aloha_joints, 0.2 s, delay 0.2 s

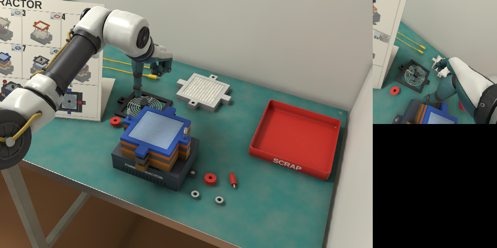R joints 25 20 81 20 -69 -3, 570 -370 136, 0 0 -100, 100 -1 0, 83, tips 15 -2 125, 24 96 125, 6 95 126, -10 40 66, -21 39 60. Torso joints 451. Base. Camera -125 -735 733, 68 25 -69, 39 -92 6
[0.437, 0.345, 1.418, 0.349, -1.211, -0.049, 0.86, 0.015, -0.002, 0.125, 0.024, 0.096, 0.125, 0.006, 0.095, 0.126, -0.010, 0.040, 0.066, -0.021, 0.039, 0.060, 0.451, 0.000, 0.000, 0.000]

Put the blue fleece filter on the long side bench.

[0.203, 0.681, 1.693, 0.643, -1.224, 0.088, 0.86, 0.015, -0.002, 0.125, 0.024, 0.096, 0.125, 0.006, 0.096, 0.126, -0.010, 0.040, 0.065, -0.021, 0.039, 0.060, 0.451, 0.000, 0.000, 0.000]
